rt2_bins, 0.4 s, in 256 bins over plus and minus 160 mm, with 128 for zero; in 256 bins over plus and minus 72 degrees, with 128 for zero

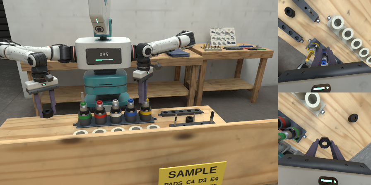R 432 -274 136, 0 0 -100, 53 -84 0, 50. L 395 191 160, 0 -1 -100, 79 -61 1, 21. Base. Camera 1347 31 611, -91 14 -39, 14 99 1

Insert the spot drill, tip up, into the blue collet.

0 128 128 128 128 128 128 176 147 199 120 128 128 128 214 128 128 128
